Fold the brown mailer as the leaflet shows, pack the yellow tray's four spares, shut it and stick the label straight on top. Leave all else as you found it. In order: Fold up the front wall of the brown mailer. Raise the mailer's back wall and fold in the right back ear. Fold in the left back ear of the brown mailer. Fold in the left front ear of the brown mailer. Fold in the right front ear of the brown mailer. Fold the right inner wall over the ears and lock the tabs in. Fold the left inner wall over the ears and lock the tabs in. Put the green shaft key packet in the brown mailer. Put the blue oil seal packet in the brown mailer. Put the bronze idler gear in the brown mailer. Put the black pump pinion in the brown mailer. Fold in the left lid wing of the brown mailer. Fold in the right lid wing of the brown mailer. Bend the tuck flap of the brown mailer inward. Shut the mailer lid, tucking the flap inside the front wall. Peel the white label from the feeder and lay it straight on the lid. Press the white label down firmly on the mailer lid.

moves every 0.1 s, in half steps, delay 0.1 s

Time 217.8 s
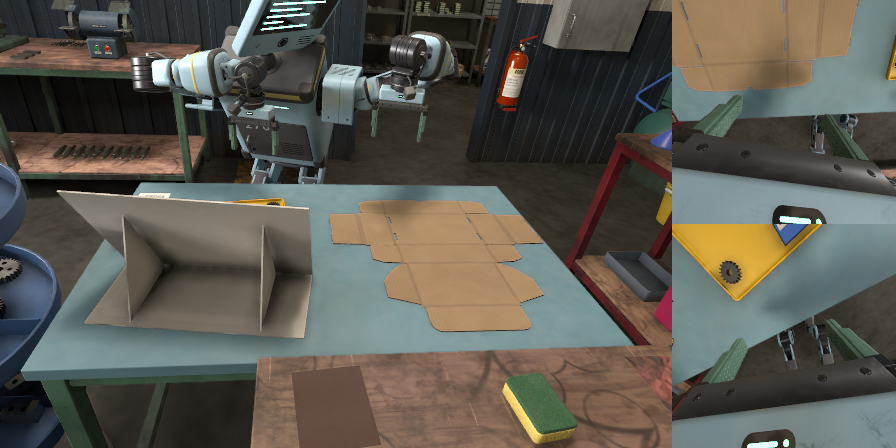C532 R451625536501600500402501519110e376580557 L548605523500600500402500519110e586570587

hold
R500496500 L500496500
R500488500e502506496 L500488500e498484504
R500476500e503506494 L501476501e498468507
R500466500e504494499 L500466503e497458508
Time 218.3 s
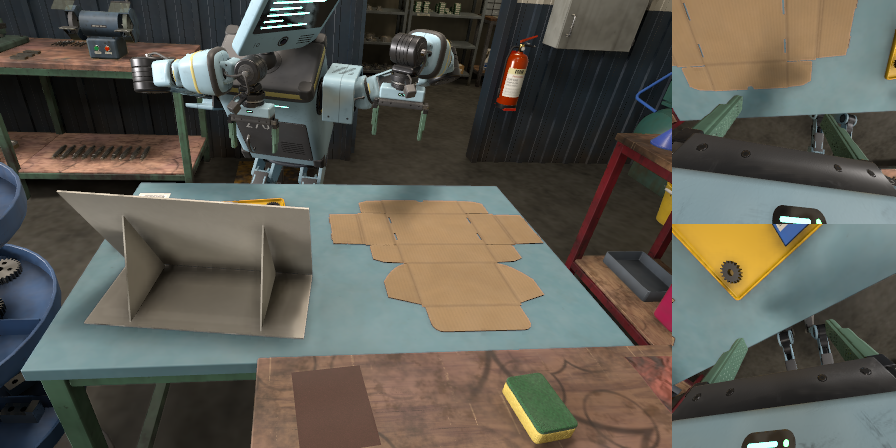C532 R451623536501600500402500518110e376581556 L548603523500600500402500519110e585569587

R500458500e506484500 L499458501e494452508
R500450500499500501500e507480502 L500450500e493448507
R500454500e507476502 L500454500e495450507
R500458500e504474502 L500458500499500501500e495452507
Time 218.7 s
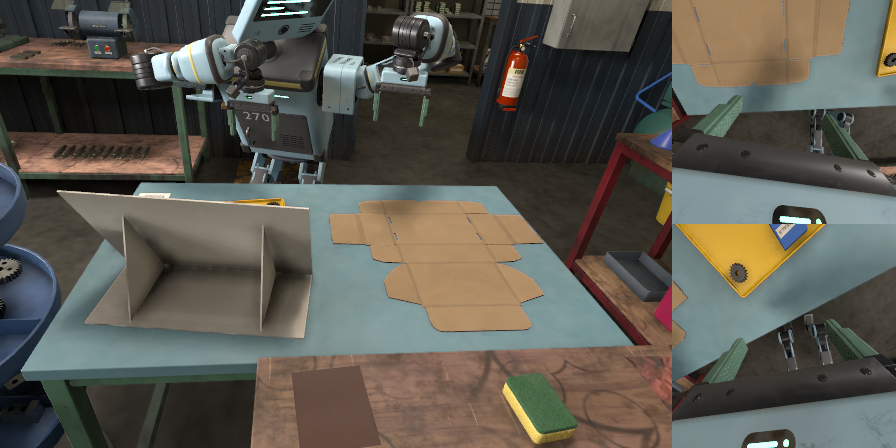C532 R451612536500600500402500518110e378578556 L548593523500600500402500519110e584559588

R500462500e503474503 L500462500e497456506
R500462500e503472503 L500460500e496456504
R500462500e503472503 L499462499e496456504
R500462500e503472503 L500464500e497456503
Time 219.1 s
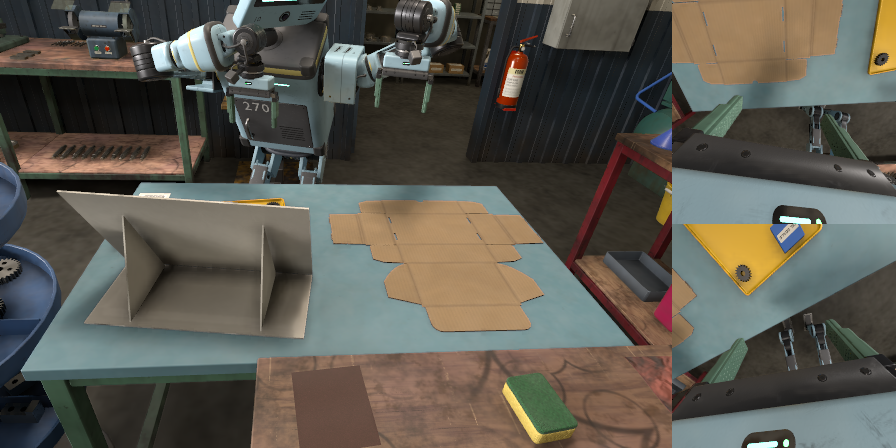C532 R451604536500600500402500518110e379572557 L548584523499600499402499519110e583549590

R500456500e504466504 L500458500499500499500e497452506
R501458499499500499500e503466506 L500456500e496452504
R500458500e503468506 L500456500e496452504
R500458500e505466506 L500458500e497452506
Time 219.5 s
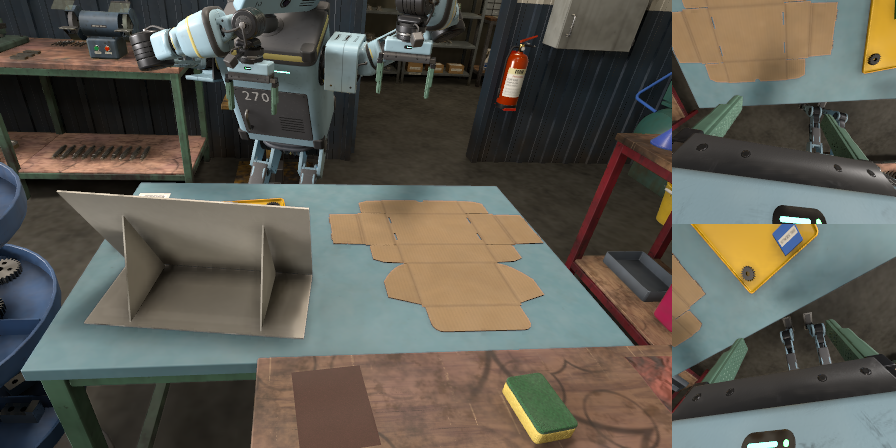C532 R451595536501600499402501518110e379564558 L548575523500600499402500519110e582538591

R500456500e507464507 L500458500e497450506
R500458500e505464509 L500460500e497450506
R500458500e505462509 L500458500e495448507
R500460500e507464510 L499458501e495450507
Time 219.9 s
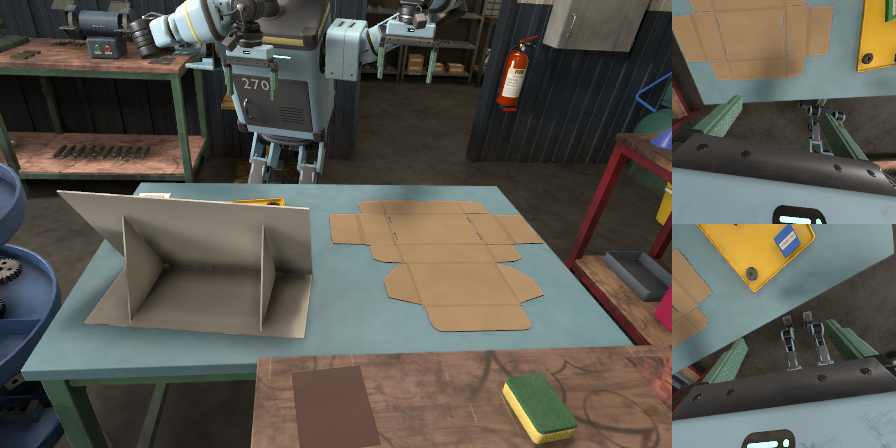C532 R451585536501600499402501518110e380557559 L548566523500600499402500519110e581527592

R500460500e507466510 L500458500e495450507
R500464500e508468512 L500462500e495450507
R500468500e508472512 L500468500e495450507
R500474500e508478515 L499474499e496452504
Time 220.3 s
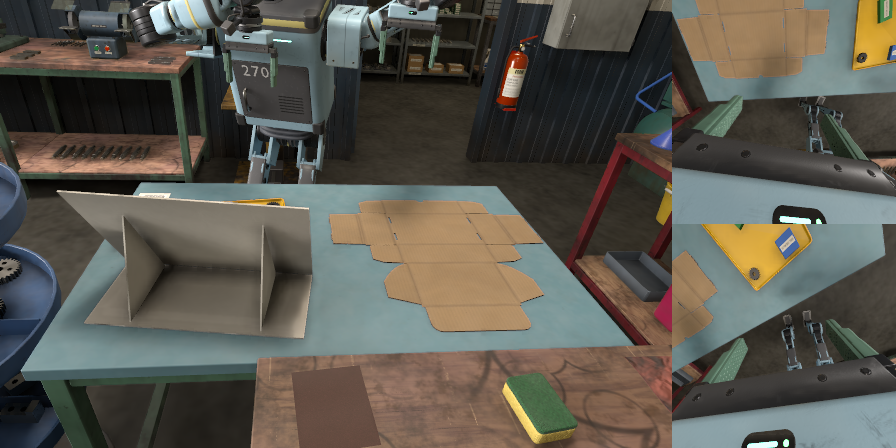C532 R451576536501600499402501518110e382549562 L548557524500600499402500519110e580516593

R499486499e508488512 L500486497e496462501
R499498499503502500500e505504506 L499498496503500500500
R499506499 L500506497
R500500497500500500500
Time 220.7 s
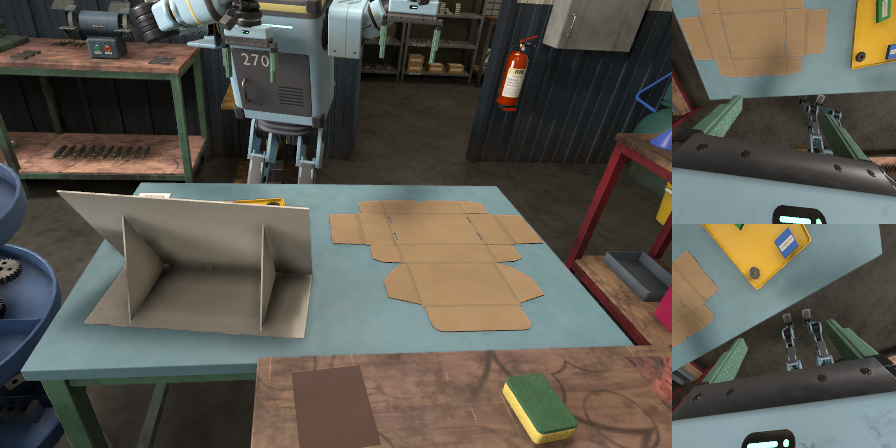C532 R450575536501600501402501519110e383547564 L548555523500600501402500519110e579508593

hold
hold
hold
B501502501
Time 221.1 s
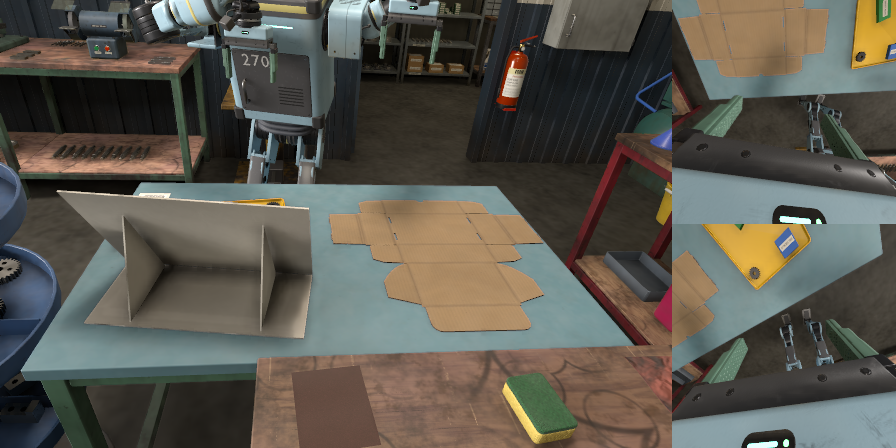C532 R451574536501600501402501519110e383548564 L548555523500600501402500519110e579508593

B503505504
B506509507
B508513510
B510518512
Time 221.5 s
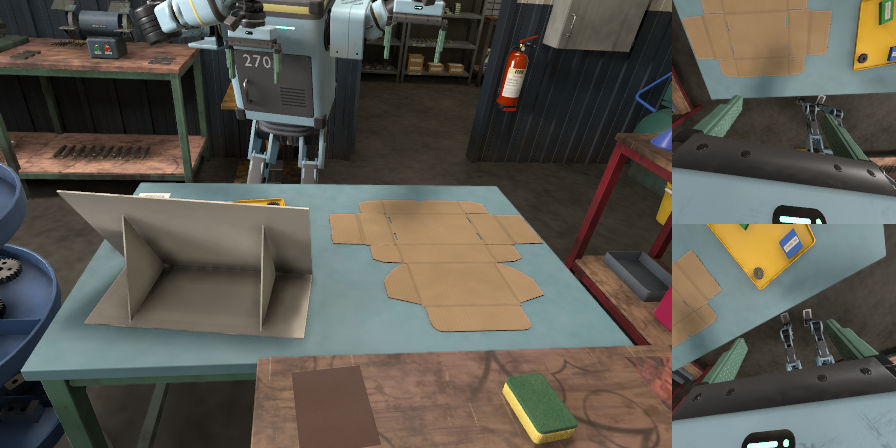C532 R454574534501600500401501517110e386547561 L552555522500600500402500517110e581508592

B513522515
B515525518
B516528520
B518531522
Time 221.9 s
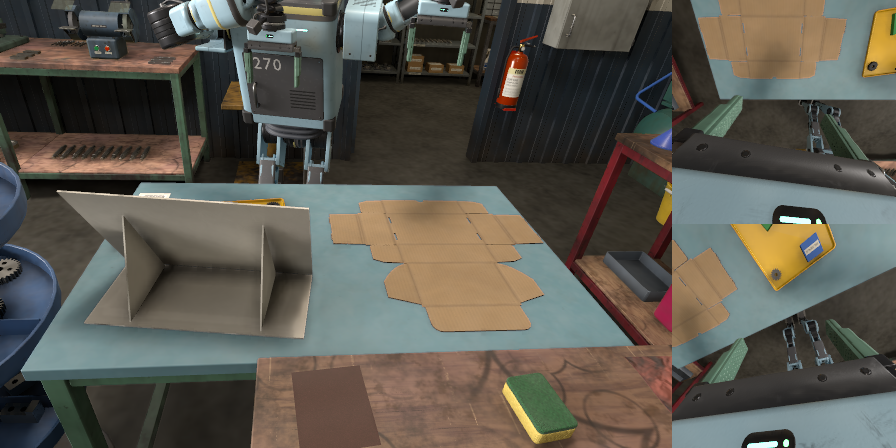C532 R468574526501600500401501512110e397547551 L566555520500600500401500512110e591508591

B519533524
B520535526
B521537527
B522538527
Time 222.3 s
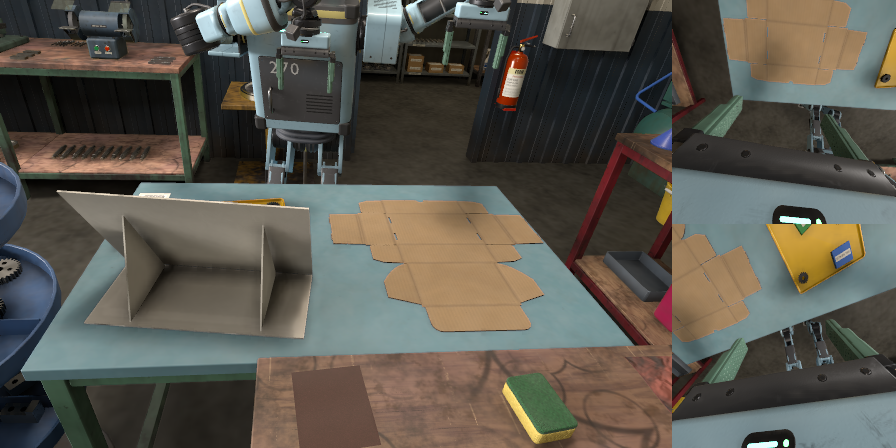C532 R490574517501600501400501505110e417547537 L588555517500600500400500505110e608508591

B522538527
B522538527
B521538527
B521537527
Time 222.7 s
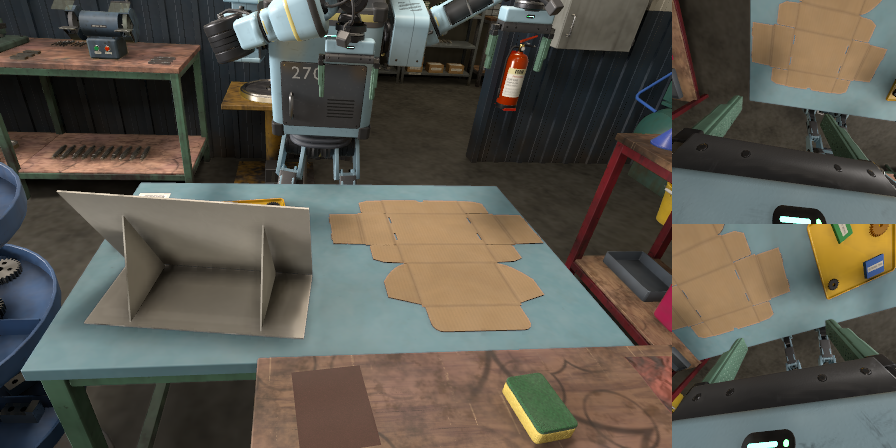C532 R513574508501600501400501498110e441547522 L610555516500600500400500498110e626508591

B520536526
B519534524
B518531522
B517528521
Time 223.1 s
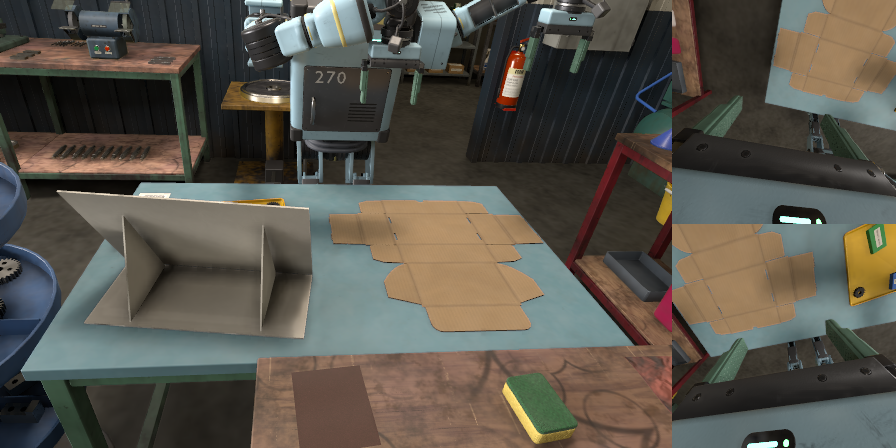C532 R540574501500600501401501489110e465547509 L637555517500600500401500489110e644508593

B515526519
B513523516
B511519513
B509514510
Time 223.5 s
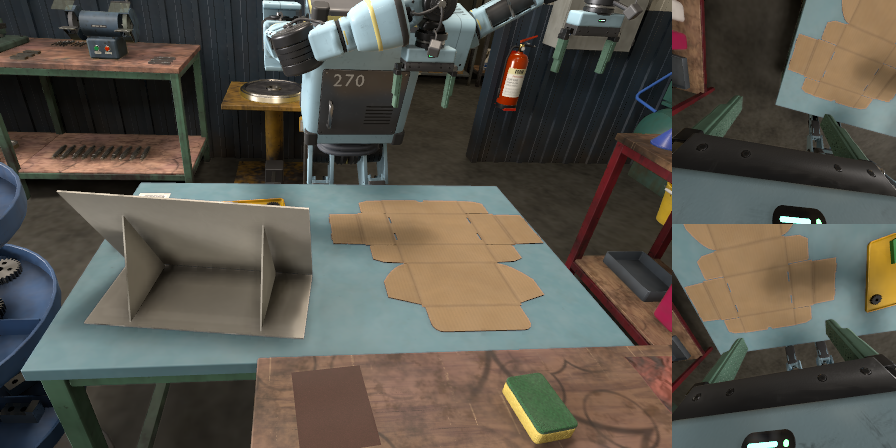C532 R557574498500600501401500483110e483547501 L653555519500600500401500484110e657508595

B506510508
B504506505
hold
hold
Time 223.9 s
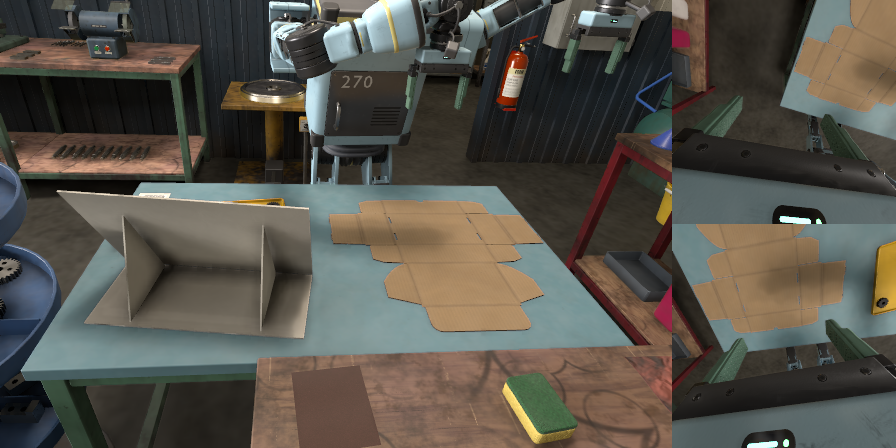C532 R564574497500600501402501481110e490547498 L659555520500600500402500482110e662508597

hold
R499500501
hold
hold
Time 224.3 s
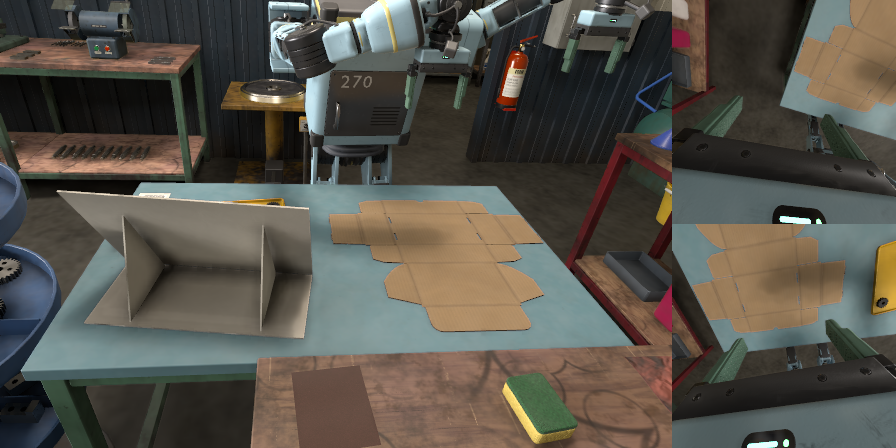C532 R563574497501600501402501481110e490547498 L658555520500600500402500482110e662508597

hold
hold
hold
L504502502
L510506505500496500500
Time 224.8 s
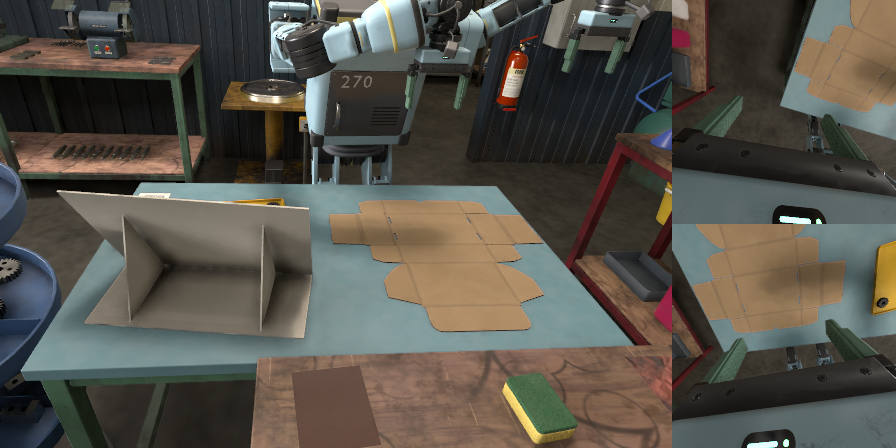C532 R563574497501600501402501481110e490547498 L659555520500600500402500482110e662508597

L519514509500492497500
L528522515500490497500
L535528520500488497500
L541534524499486496500e514522528
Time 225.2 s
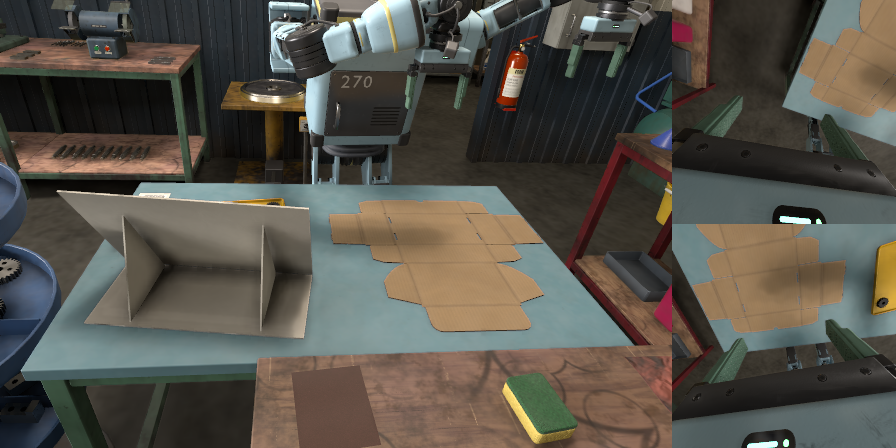C532 R563574497501600501402501481110e490547498 L663559523501600500403501476110e664510599

L544544527500484494500e516526529
L544554530500482494500e519536529
L545564532502482496500e520544531
L542572532500482497500e521552529
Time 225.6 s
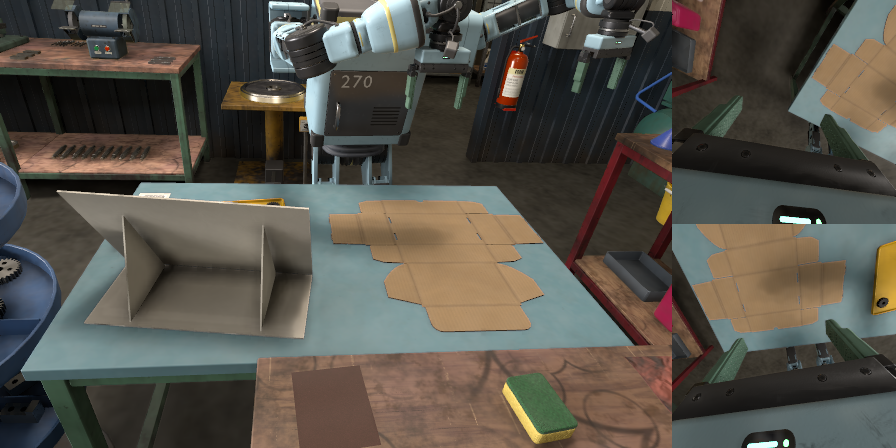C532 R563574497501600501402501481110e490547498 L672569529505600501407505464110e667517605

L534578528500484497500
L523586525500486497500
L512594519502488496500e519566518
L500598511499490496500e518576511
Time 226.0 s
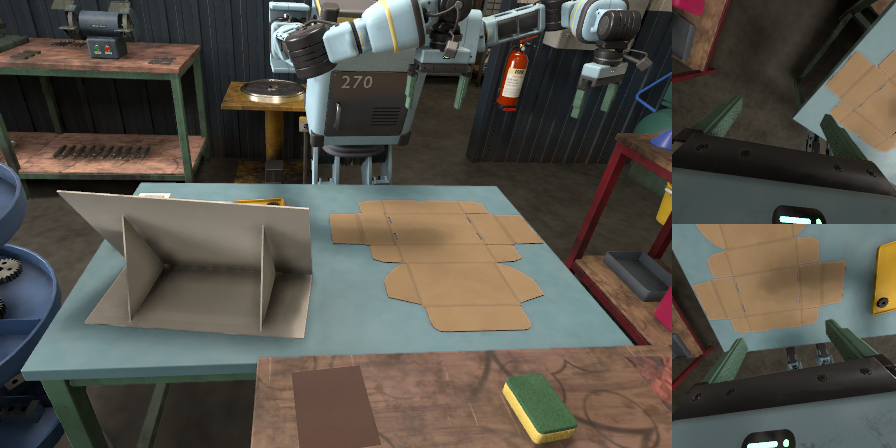C532 R563574497501600501402501481110e490547498 L679587535506600501412506454110e672529611

L486598502e515578505
L471596492496498498500e512578492
L458592481496502498500e511576485
L445588472494506497500
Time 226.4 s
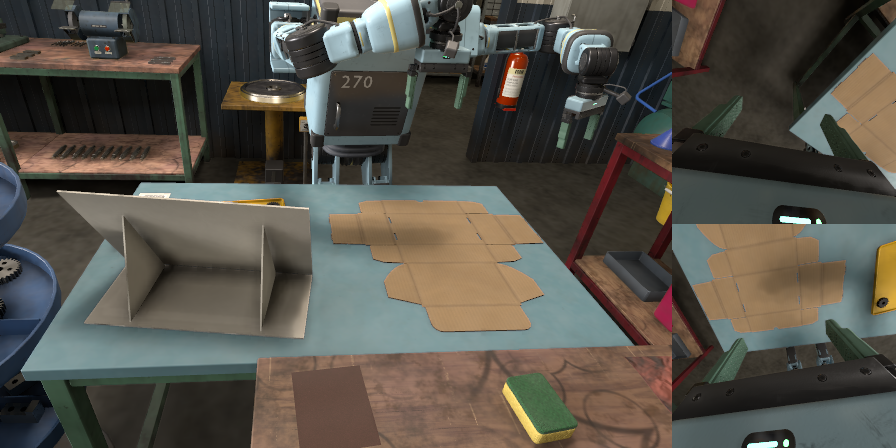C532 R563574497501600501402501481110e490547498 L674608535508600500413507451110e675546612

L432582464492508497500e501574469
L421568458489512500500e497564462
L413554452487514498500e496558457
L409550453487516498500e492554450
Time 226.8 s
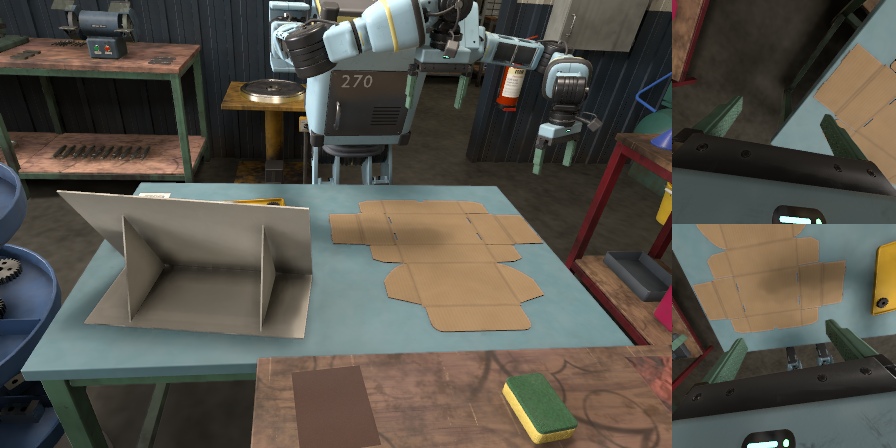C532 R563574497501600501402501481110e490547498 L658625526509599492410505457110e676562605

L407536452485518498500e491544451
L404528455483518499500e487538447
L404518458483518499500e487530447
L410510461483520499500e485524448
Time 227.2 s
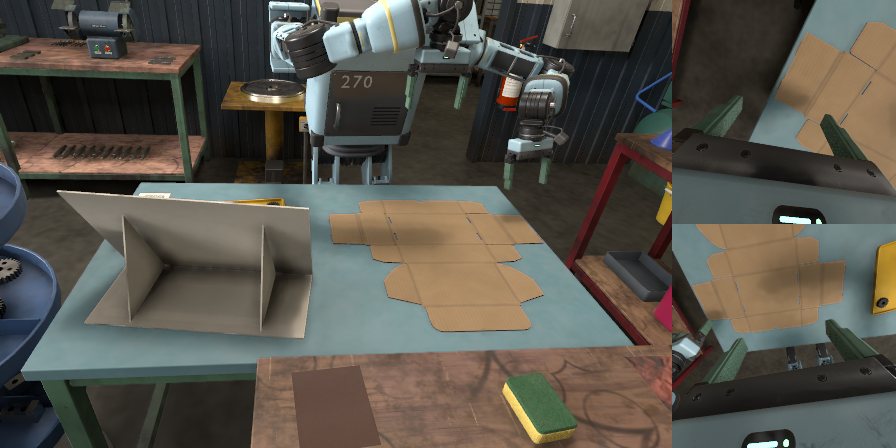C532 R563574497501600501402501481110e490547498 L638632515509597480405503469110e674573594

L415506467485518498500e485520451
L423502473486516499500e485514454
L432496479486516499500e488508460
L440496485487514501500e489506467
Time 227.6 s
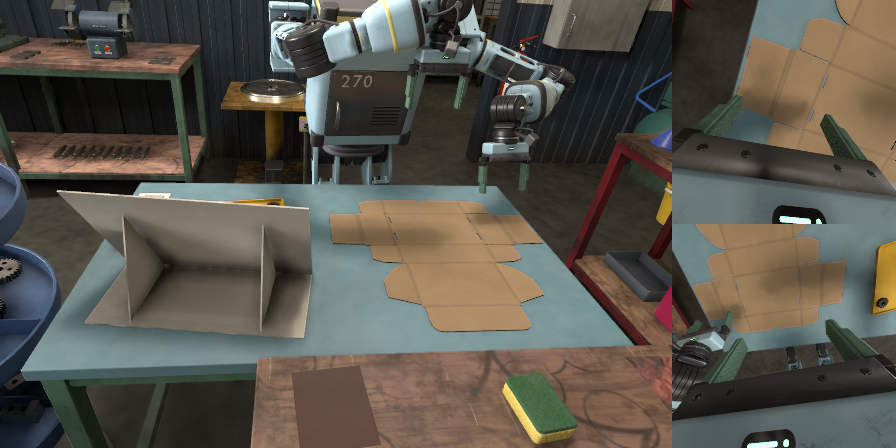C532 R563574497501600501402501481110e490547498 L620633508507594467402501482110e671577582

L451496488490512501500e490504471
L464496490493508501500e491502478
L473498495494506500500e494502484
L486496497
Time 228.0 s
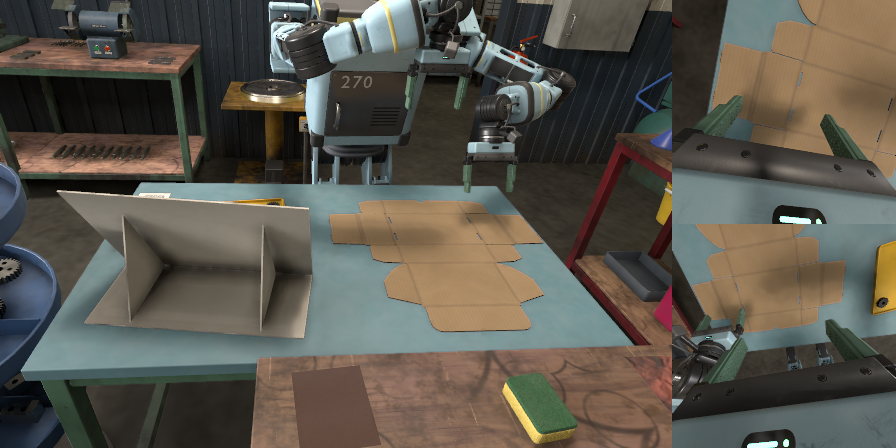C532 R563574497501600501402501481110e490548498 L610632505504592460401500489110e669578576

L494500500500502500500
hold
hold
hold
Re493478501
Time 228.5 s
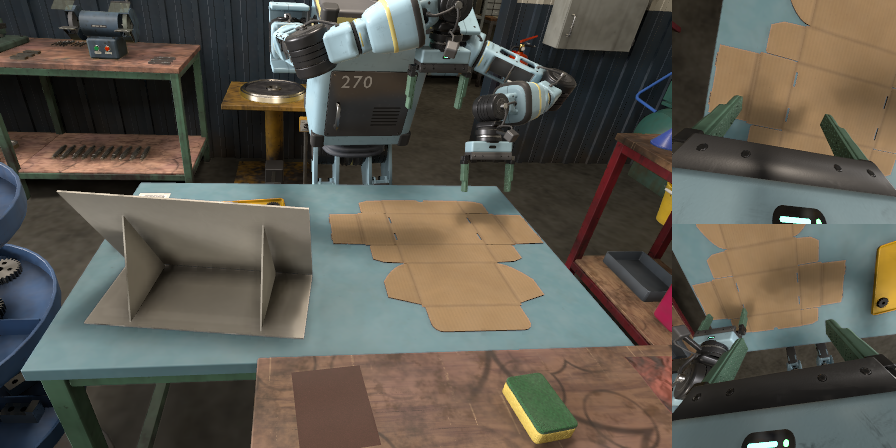C532 R563574497501600501402501481110e490547498 L609632505504591460400500491110e668578574

Re486458502
R501500501e484448504
R500502503e488452505
Re488450508
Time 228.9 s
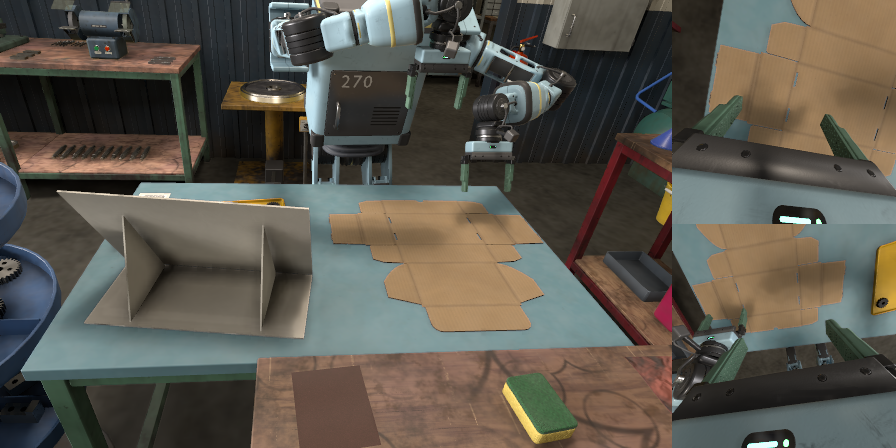C532 R563574497501600500402501482110e488540499 L609631505504591460400500491110e668578575

hold
Re497486503
hold
hold
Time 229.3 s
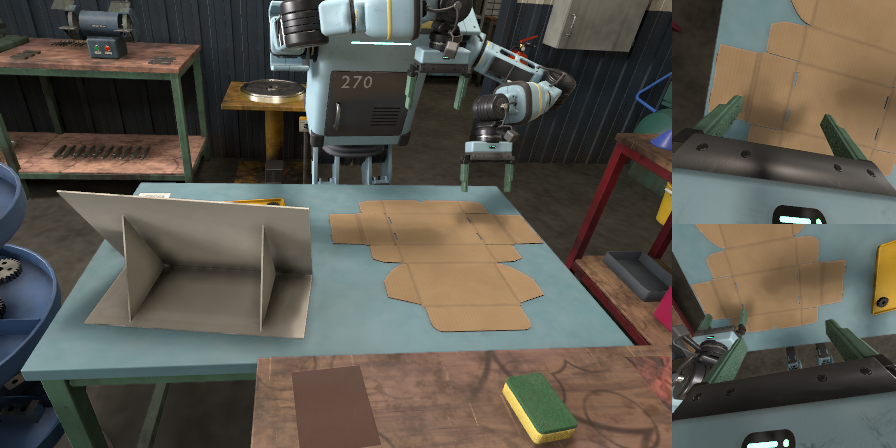C532 R563574497501600500402501482110e486533500 L609632505504591460400500491110e668578575

hold
R497534503500484500480 L496506493500500500480
R494568505500470500500 L489512485
R493584507501466501500 L487516482
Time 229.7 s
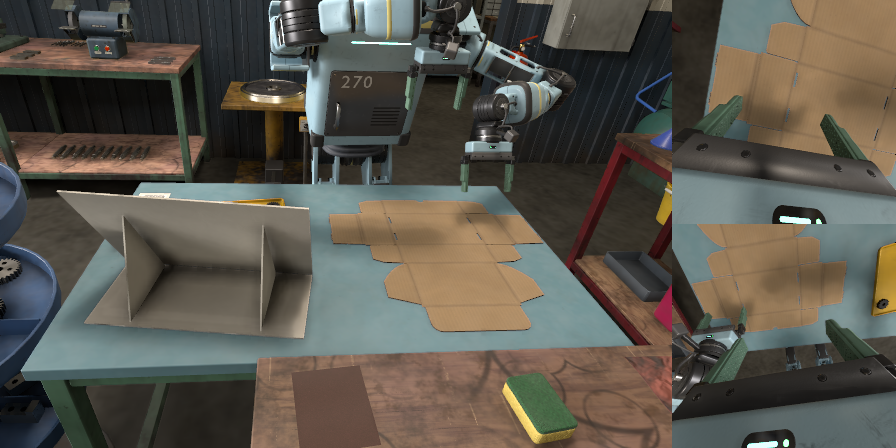C532 R563577497501600500403501477109e486534499 L609632505504591460400500491107e668579574

R493580507500466500500 L487514482
R492580510500466500500 L488516484
R492578510500466500500e490538495 L488514484
R493580507500466500500e492536497 L488514484
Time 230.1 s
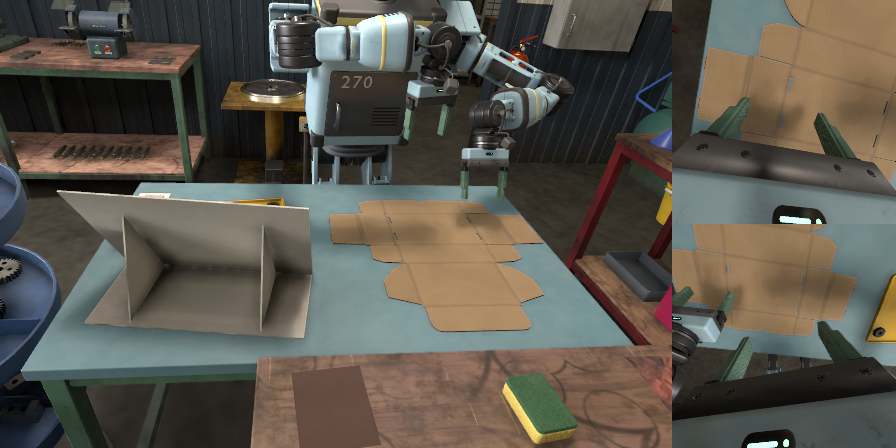C532 R561595499500600501412501453090e484545497 L606635501504591460400500491090e665582570

R493578507500466500500 L488514484
R494582508500466500500 L489516485
R494580508500466500500 L489514483
R491580508500466500500 L488514484
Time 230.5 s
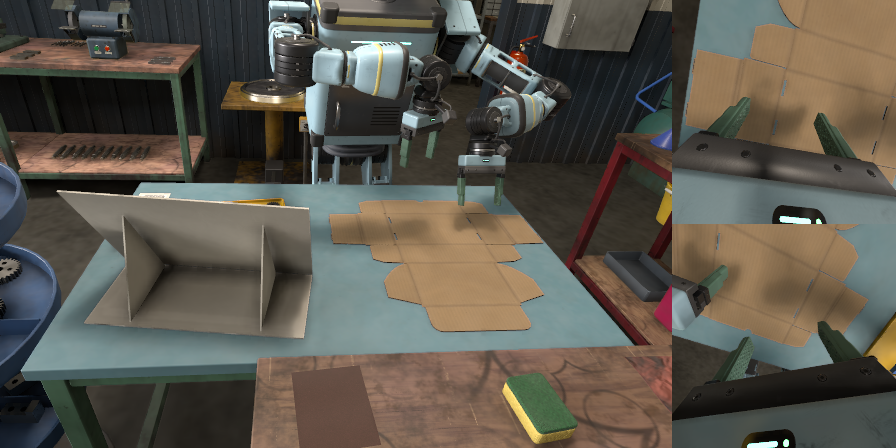C532 R560613500500600500427500432090e482554496 L603638497504591460400500491090e663584567

R493578507500466500500 L488514484
R493578507500466500500e499536501 L488514484
R494580508500466500500e500534503 L488514484
R494580508500466500500e500538506 L488514484
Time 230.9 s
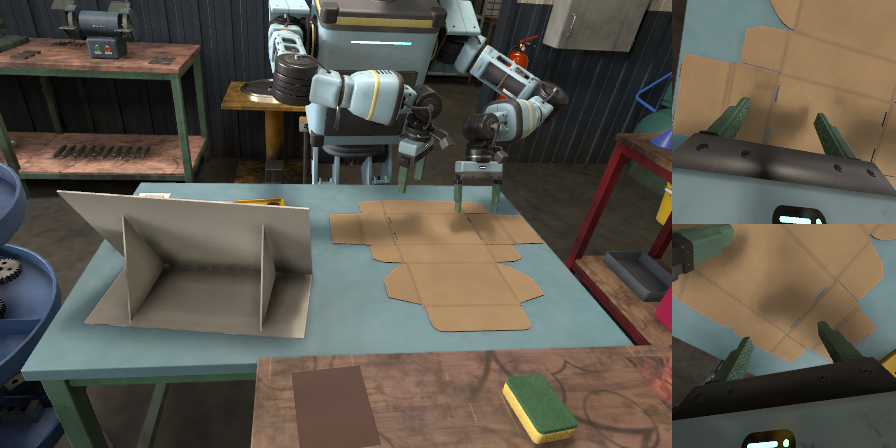C532 R558630502500600500447500415090e482564497 L601642493504591460400500491090e660586563

R494572508500468500500e501536507 L491512484
R494546505500480500500 L495508491
R499514501 L499502496
L499498499499500501500
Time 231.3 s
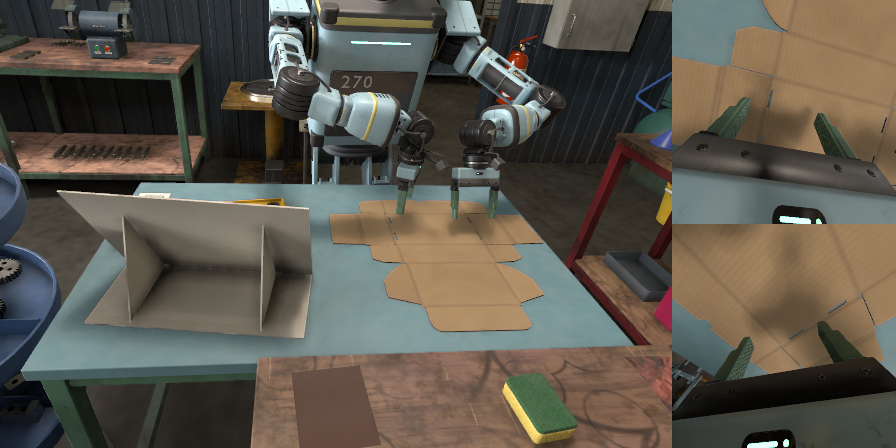C532 R556645503499600500467500406090e482571498 L599644491504591460400500491090e657588561

hold
hold
R503506527499488499476 L478518488507500502505
R505512555496474498500 L457536477514500501500
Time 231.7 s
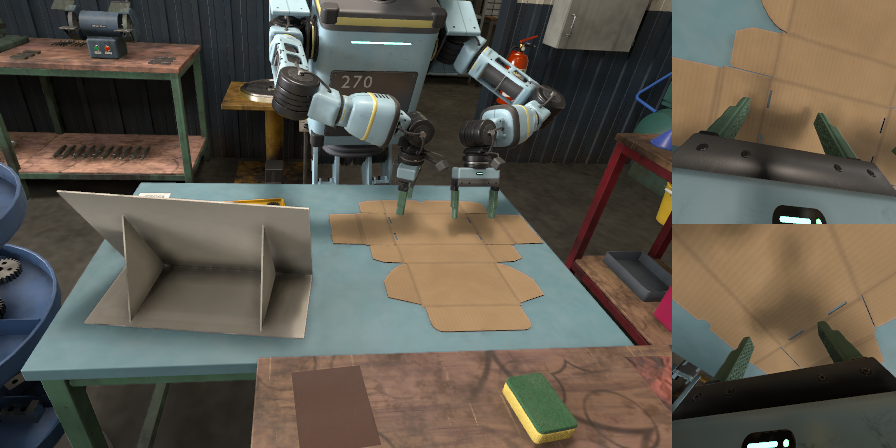C532 R557645503499600500467500406090e482571498 L599644490503591459400500491090e657588561

R506516565494468500500 L446544474517500501500
R507514564494468500500 L450540475514500501500
R507514567496466501500e528502507 L470536484508500500500e463510471
R506516563496468501500e529502506 L490532495
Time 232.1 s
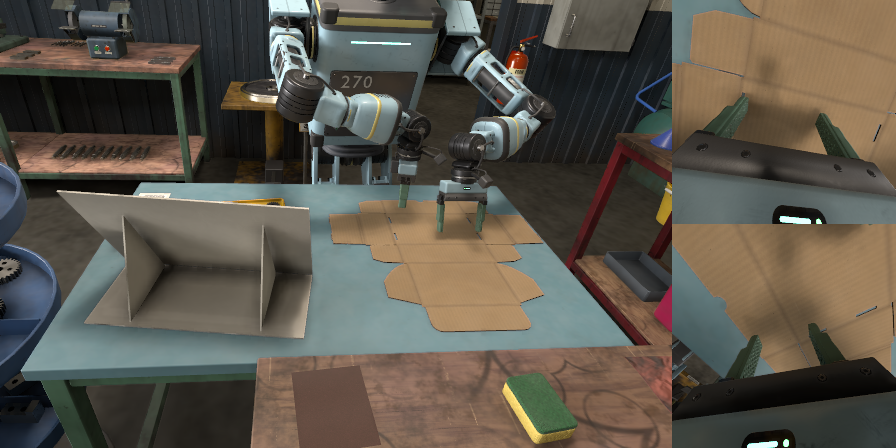C532 R557647514500600497485497401066e485573499 L590651485503595468400500491095e647593551

R505530541496476501500e524512508 L501528499
R505546520497482500500 L501532501
R504540504 L503534503
R502530496
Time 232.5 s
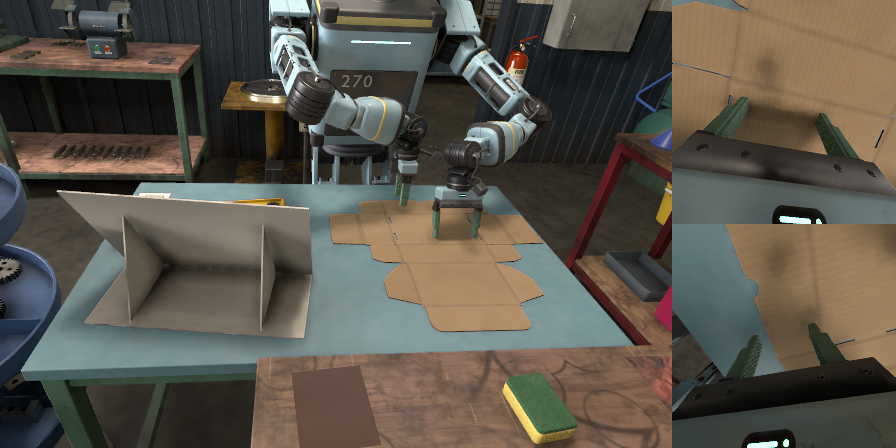C532 R558654526501600493508493401066e490575501 L587656484503595469400500491095e645594550

R502514493 L503534503
hold
R502512493497500500500
hold
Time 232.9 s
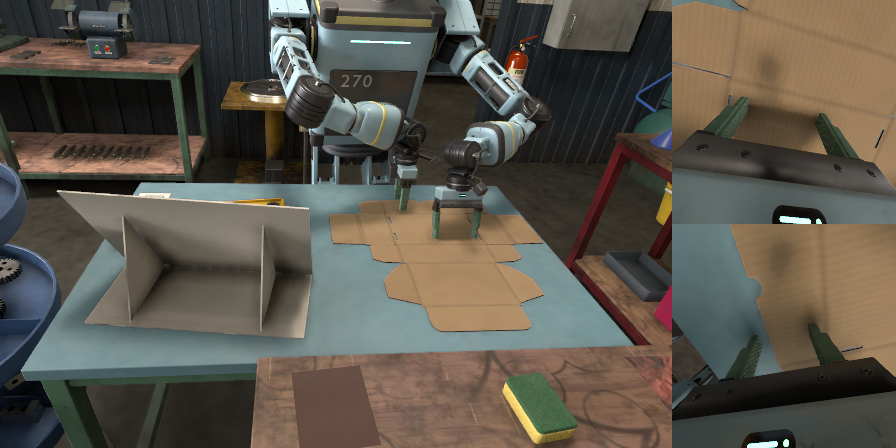C532 R558657526501600495509495401066e490577501 L587656484503595469400500491095e645594550

hold
R496508487496510498500
R492506480494520500500
R494504470496516501500
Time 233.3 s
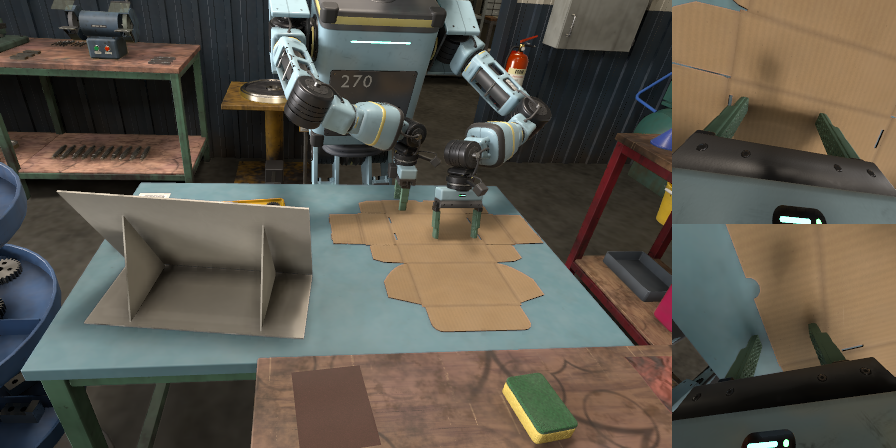C532 R558657526501600496505496400067e490577501 L587656484503595469400500491095e645594550

R497504464
R500504470
R501504480494502497500
R501502486495502486500
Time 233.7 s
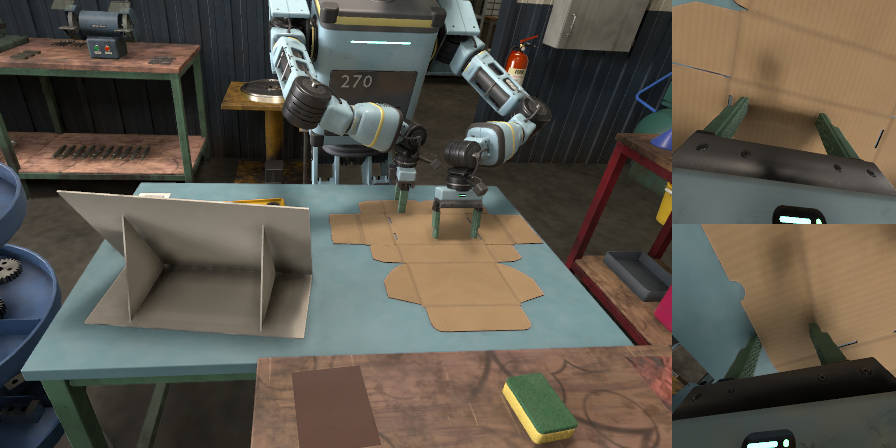C532 R557657523500600496501496400068e488577501 L587656484503595469400500491095e645594550

R500498489494502473500
R500492489493502469500e447498492
R502484487489498470500
R508474485485488481500
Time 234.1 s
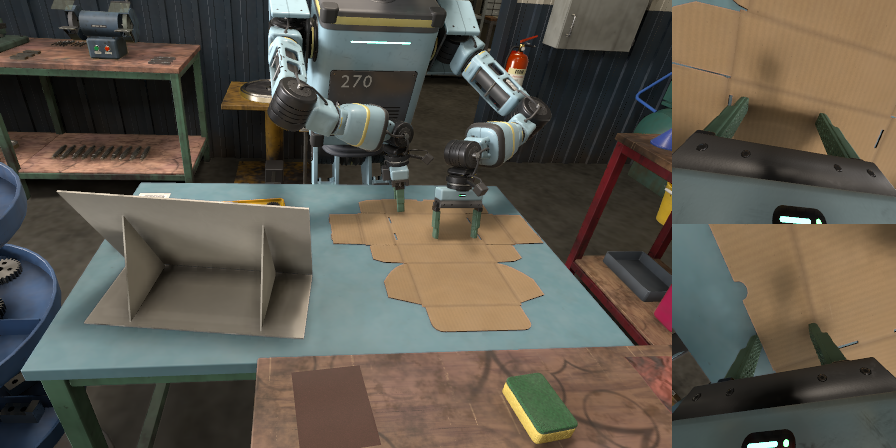C532 R557656523519598493500493400067e480578499 L587656484502595469400500491095e645594550

R511466485483480494500
R510462488484486506500
R505462482485496516500
R503464470491504522500
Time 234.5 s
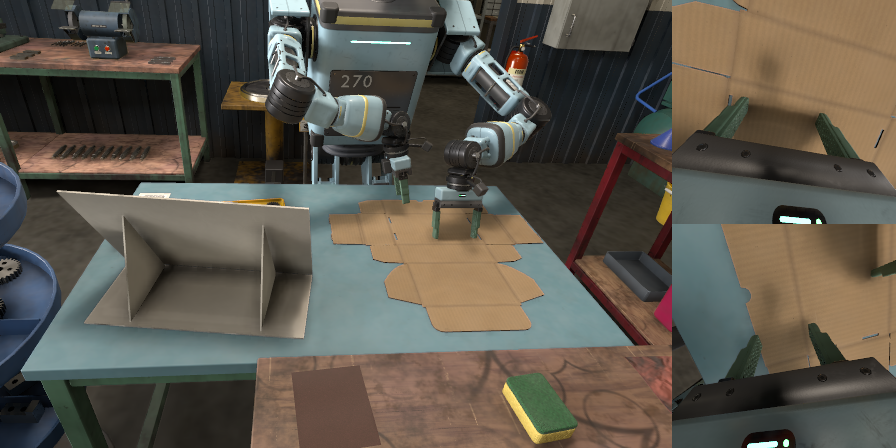C532 R559649521523596485509483402066e479573498 L587656484503595469400500491095e645594550

R502466460496508522500
R502472455502506520500
R504480451506504519500
R502494449512502513500
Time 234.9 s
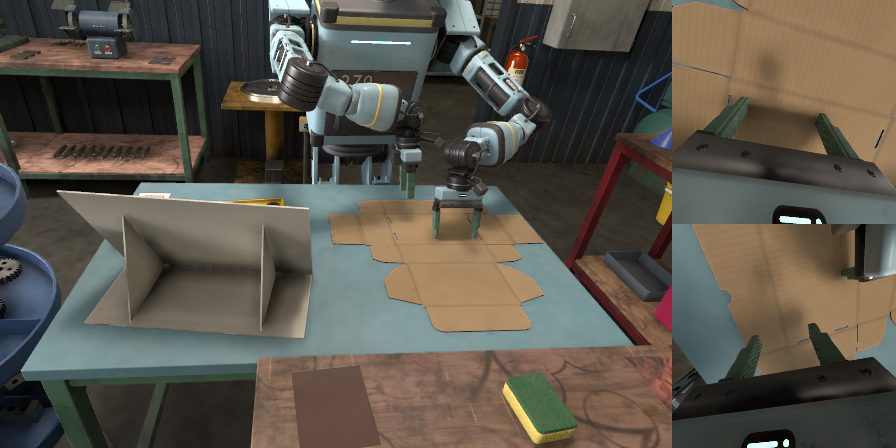C532 R559641513506598481509481402066e486566498 L587656484503595469400500491095e645594550

R504504448515502508500
R502512446514502503500
R502514446511502500500
R499518449507508499500e497506500
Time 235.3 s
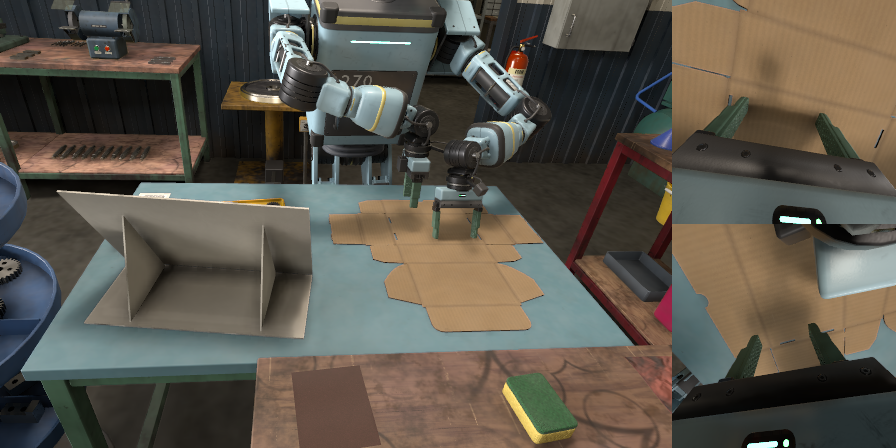C532 R560642502501600491508491401066e486566498 L587656484503595469400500491095e645594550

R495526450503518500500
R491534457500524500500
R487542465500528500500
R487548474500530500500
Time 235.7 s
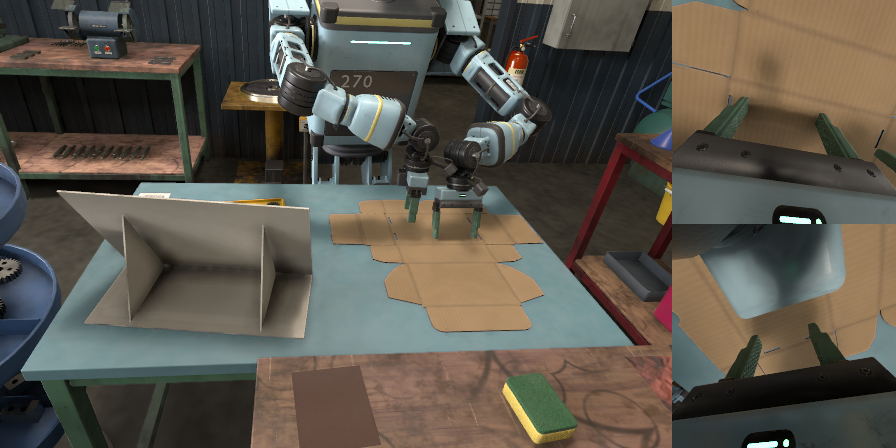C532 R559647493500600493494493400066e486569498 L587656484503595469400500491095e645594550

R488548484500532500500
R489532494500534500500
R490510501500536500500
R493502507500538500500e496498498
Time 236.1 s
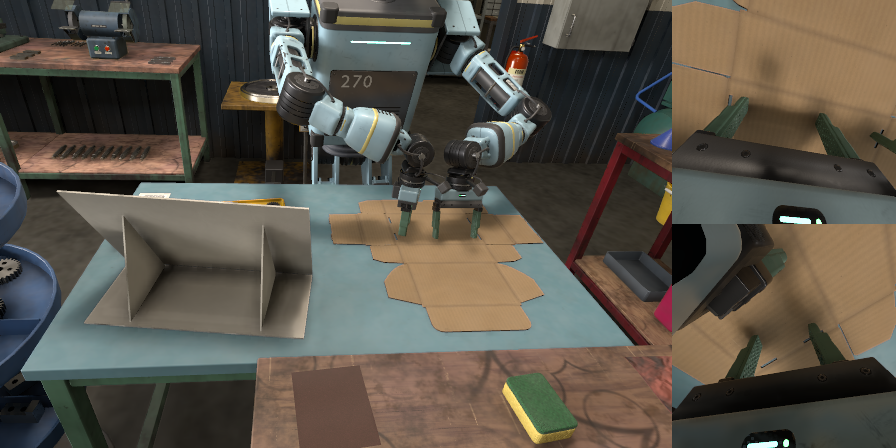C532 R556655490498600493470493405066e485574499 L587656484503595469400500491095e645594550

R493502507500538500500
R494502505500538500500
R493502504501538501500
R493502504501538501500
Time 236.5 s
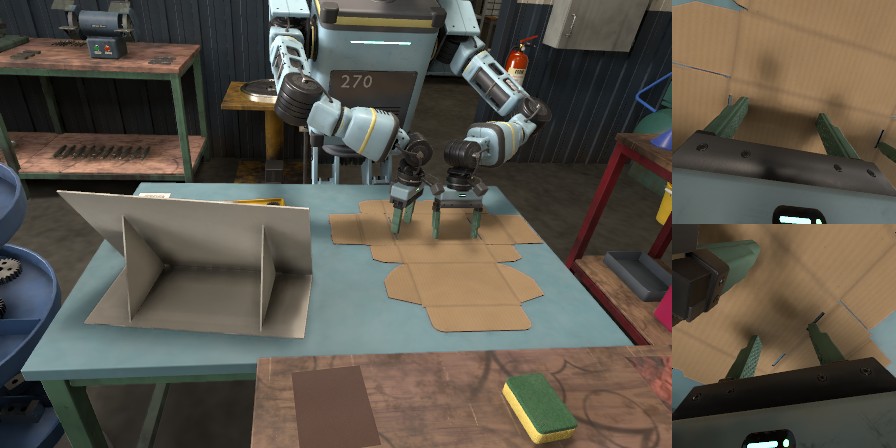C532 R555655492497600494446493416066e484575499 L587656484503595469400500491095e645594550

R494498505500538500500
R494482508500534500500
R497464511500530500500e492478494
R496456517500530500500
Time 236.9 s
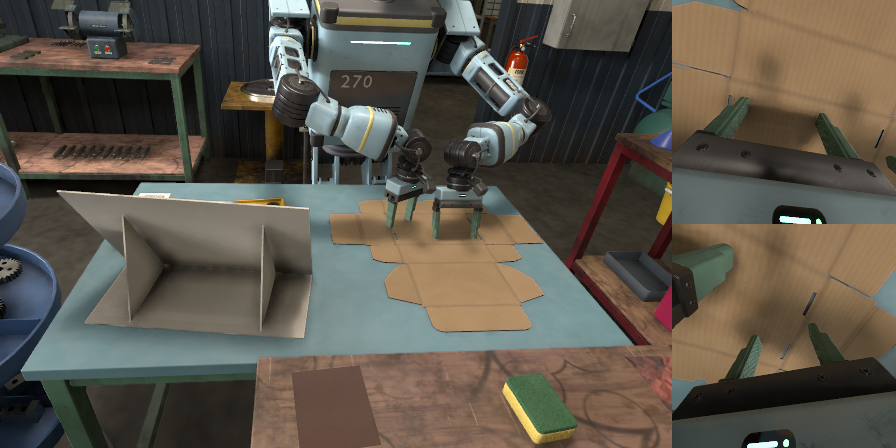C532 R553652495495600495424493436066e482575499 L587656484503595469400500491095e645594550

R498458524500528500500
R496462528501528501500
R499464531501528501500
R499466534501526499500
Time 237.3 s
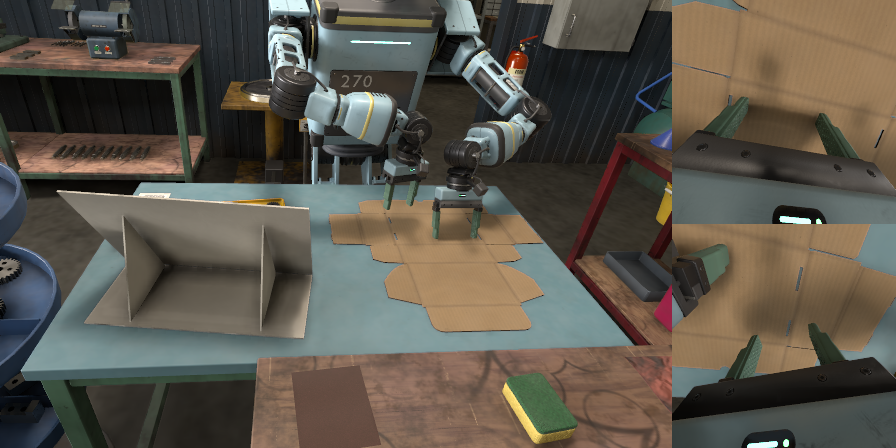C532 R552643501494600496411493454066e480571498 L587656484503595469400500491095e645594550

R499466528501522499494
R509474495503524492500
R515484457505524487500e485494498
R497498429505520490500e475496496
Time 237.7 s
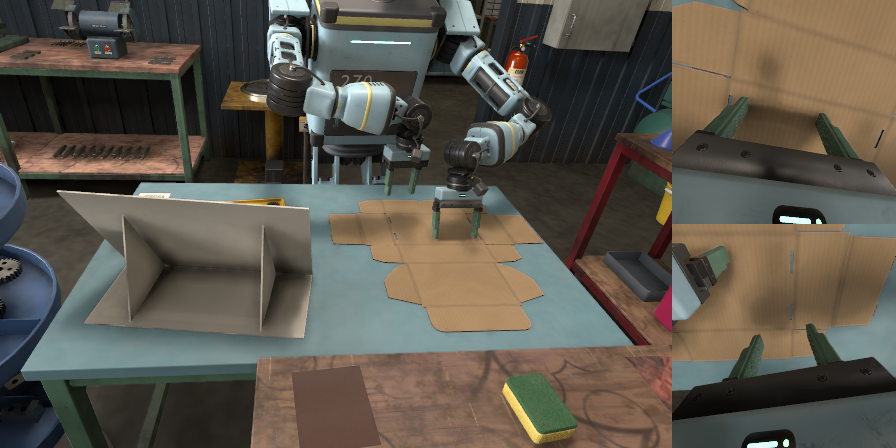C532 R552636505496600498405496469060e478569497 L587656484503595469400500491095e645594550

R477508413502514493500e466500499
R463520409502510496500e462508500
R459522410502510496500e466508501
R457534417502510496500
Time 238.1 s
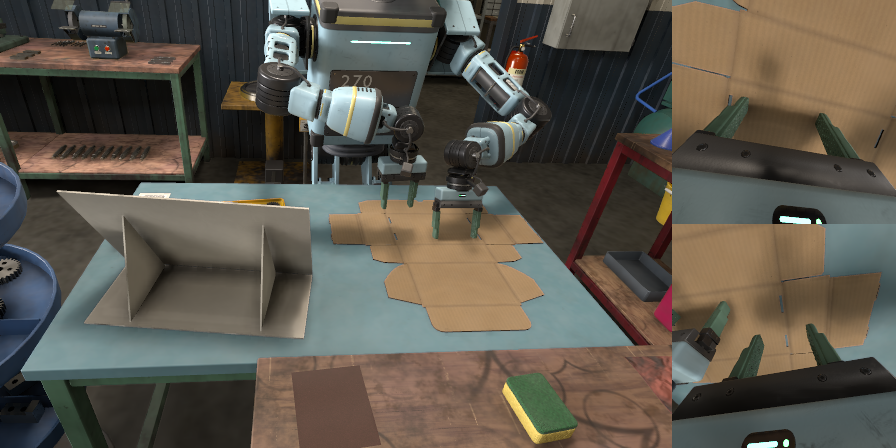C532 R548638485502600501402503482060e472569496 L587656484503595469400500491095e645594550

R457542420500510494500
R457552426500510494500
R459550434500510494500
R473534459
